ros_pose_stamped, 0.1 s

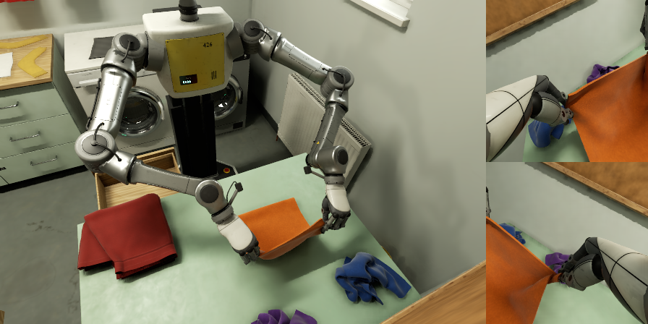R 798 -50 977, 23 22 -95, 95 17 27, 0, tips 18 47 133, 27 57 137, 6 46 131, -11 51 131. L 797 220 951, 23 -22 -95, -95 17 -27, 0, tips 19 -51 133, 27 -60 137, 5 -41 130, -11 -51 132. Base. Camera 1065 -230 1748, -59 29 -75, 39 92 5
right_pose: {position: {x: 0.7982, y: -0.0504, z: 0.9768}, orientation: {x: 0.622, y: 0.766, z: 0.159, w: 0.019}}
right_gripper: {position: 0.0000}
right_thumb: {thumb_x: 0.0181, thumb_y: 0.0473, thumb_z: 0.1335}
right_index: {index_x: 0.0269, index_y: 0.0571, index_z: 0.1366}
right_middle: {middle_x: 0.0062, middle_y: 0.0464, middle_z: 0.1313}
right_ring: {ring_x: -0.0111, ring_y: 0.0510, ring_z: 0.1310}
left_pose: {position: {x: 0.7973, y: 0.2201, z: 0.9515}, orientation: {x: -0.626, y: 0.763, z: -0.158, w: 0.020}}
left_gripper: {position: 0.0000}
left_thumb: {thumb_x: 0.0188, thumb_y: -0.0513, thumb_z: 0.1329}
left_index: {index_x: 0.0274, index_y: -0.0599, index_z: 0.1374}
left_middle: {middle_x: 0.0054, middle_y: -0.0410, middle_z: 0.1297}
left_ring: {ring_x: -0.0112, ring_y: -0.0514, ring_z: 0.1316}
base: {forward: 0.0000, left: 0.0000, turn_left: 0.000}

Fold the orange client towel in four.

right_pose: {position: {x: 0.8118, y: -0.0507, z: 0.9589}, orientation: {x: 0.624, y: 0.765, z: 0.156, w: 0.017}}
right_thumb: {thumb_x: 0.0235, thumb_y: 0.0864, thumb_z: 0.1103}
right_index: {index_x: 0.0182, index_y: 0.0284, index_z: 0.1228}
right_middle: {middle_x: 0.0054, middle_y: 0.0420, middle_z: 0.1281}
left_pose: {position: {x: 0.8111, y: 0.2204, z: 0.9342}, orientation: {x: -0.627, y: 0.763, z: -0.155, w: 0.019}}
left_thumb: {thumb_x: 0.0239, thumb_y: -0.0877, thumb_z: 0.1103}
left_index: {index_x: 0.0179, index_y: -0.0290, index_z: 0.1221}
left_middle: {middle_x: 0.0048, middle_y: -0.0395, middle_z: 0.1281}
left_ring: {ring_x: -0.0112, ring_y: -0.0518, ring_z: 0.1316}
